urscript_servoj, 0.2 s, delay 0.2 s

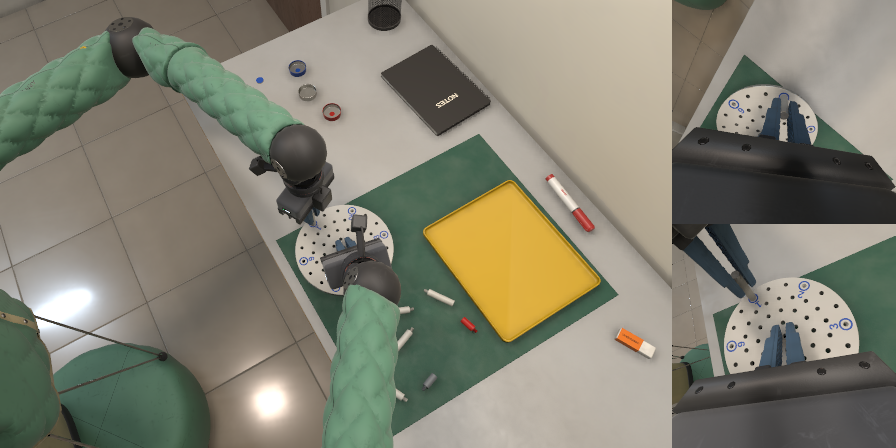R joints -65 131 54 110 136 -32 -50, 767 -129 24, 13 70 -70, 98 -18 0, 7. L joints 85 23 -77 100 87 -101 -166, 740 -49 48, 0 1 -100, 88 47 0, 11. Torso joints 506. Camera 597 -501 934, 18 41 -89, 87 -49 -6
servoj([-1.1293, 2.2894, 0.9423, 1.9131, 2.3696, -0.5530, -0.8717]) # right
rq_move(238) # right
servoj([1.4834, 0.3992, -1.3504, 1.7504, 1.5169, -1.7712, -2.8888]) # left
rq_move(230) # left
set_torso([0.506])

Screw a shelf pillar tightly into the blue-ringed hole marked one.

servoj([-1.1306, 2.2942, 0.9360, 1.9122, 2.3660, -0.5546, -0.8690]) # right
rq_move(235) # right
servoj([1.4836, 0.3983, -1.3507, 1.7485, 1.5173, -1.7721, -2.8898]) # left
rq_move(195) # left
